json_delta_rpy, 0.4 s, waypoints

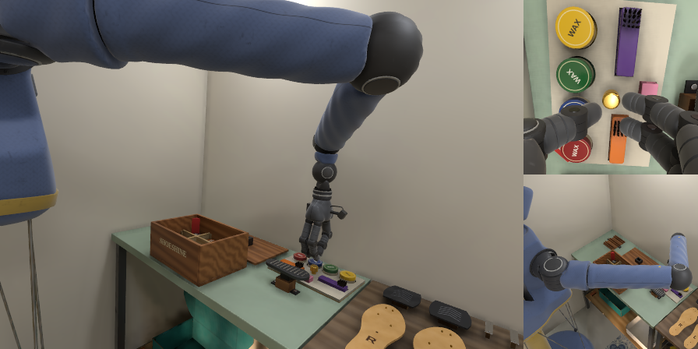R 779 -456 84, 0 0 -100, -99 12 0, 20, tips 0 -21 174, 15 21 177, -15 21 177. Base. Camera -37 -796 421, 81 58 -11, 58 -81 7

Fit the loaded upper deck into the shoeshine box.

{"arm": {"position": {"x": -0.3, "y": 0.4, "z": -2.6}, "rotation": {"roll": 0.0, "pitch": -0.2, "yaw": 0.2}, "grip": 0.18, "thumb": {"thumb_x": 0.0, "thumb_y": -4.4, "thumb_z": 2.2}, "index": {"index_x": 0.0, "index_y": 2.9, "index_z": 1.3}, "middle": {"middle_x": 0.0, "middle_y": 2.9, "middle_z": 1.3}}, "base": {"forward": 0.1, "left": 0.0, "turn_left": 0.0}}
